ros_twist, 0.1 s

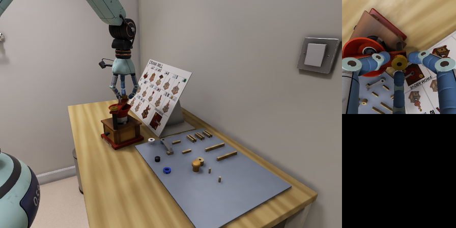R 417 308 172, -3 2 -100, 93 37 -2, 33, tips 0 -25 147, 21 13 146, -21 12 147. Base. Camera 210 -494 428, 43 81 -39, 89 -46 3

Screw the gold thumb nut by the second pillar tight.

twist: {linear: {x: -0.004, y: 0.001, z: 0.001}, angular: {x: 0.06, y: -0.07, z: 1.97}}
gripper: {position: 0.033}
thumb: {thumb_x: 0.000, thumb_y: 0.000, thumb_z: 0.000}
index: {index_x: 0.000, index_y: 0.000, index_z: 0.000}
middle: {middle_x: 0.000, middle_y: 0.000, middle_z: 0.000}
cmd_vel: {linear: {x: 0.000, y: 0.000}, angular: {z: 0.00}}
